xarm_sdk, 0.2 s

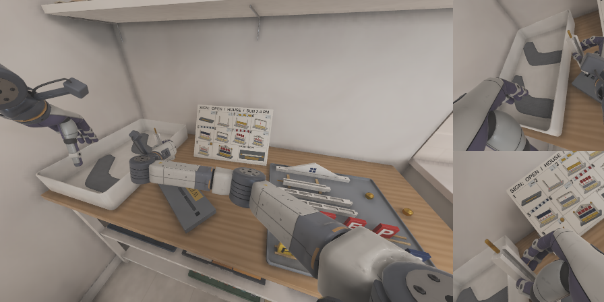R 760 32 180, 90 27 -34, 29 -96 0, 18, tips 15 31 124, 23 63 125, 6 63 125, -10 43 56, -22 42 51. L 592 201 310, 0 0 -100, -100 0 0, 96, tips 15 12 123, 21 -106 124, 4 -106 125, -13 -107 122, -28 -104 102. Base. Head -22 35. Camera 132 -32 544, 76 -30 -57, -37 -93 0
right.set_servo_cartesian([759.7, 31.9, 180.3, 179.5, -70.2, 17.3])
right.set_gripper_position(155)
right.move_thumb(14.8, 30.7, 124.4)
right.move_index(23.5, 63.1, 125.4)
right.move_middle(6.4, 63.4, 125.1)
right.move_ring(-10.0, 43.1, 55.7)
right.move_little(-21.9, 41.8, 51.0)
left.set_servo_cartesian([592.0, 200.7, 310.3, 180.0, -0.1, -90.0])
left.set_gripper_position(850)
left.move_thumb(15.1, 12.0, 123.1)
left.move_index(21.1, -105.7, 124.2)
left.move_middle(4.0, -106.2, 125.3)
left.move_ring(-12.5, -106.9, 121.5)
left.move_little(-28.1, -104.4, 102.2)
base.move(0.0, 0.0, 0.0)
head.move(-21.6, 35.1)

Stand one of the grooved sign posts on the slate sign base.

right.set_servo_cartesian([757.8, 32.6, 174.1, 179.7, -70.6, 17.2])
right.set_gripper_position(25)
right.move_thumb(16.5, 43.2, 120.6)
right.move_index(22.7, 58.0, 123.9)
right.move_middle(6.0, 58.9, 123.3)
right.move_ring(-10.1, 43.3, 55.6)
right.move_little(-21.6, 41.8, 51.0)
left.set_servo_cartesian([592.0, 200.6, 310.5, 180.0, -0.1, -89.9])
